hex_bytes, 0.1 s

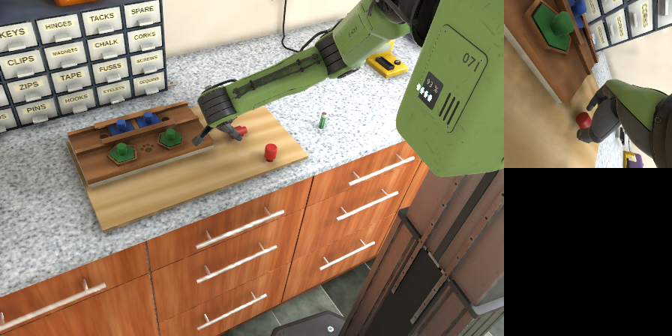R 11 774 889, 51 83 24, -50 5 86, 27, tips 15 18 125, 15 76 125, 6 44 74, -10 40 66. Base. Camera 1722, 6 71 70, 100 -8 0

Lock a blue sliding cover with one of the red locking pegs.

804800810810801813B83800800800800800800800800800800800800800800800
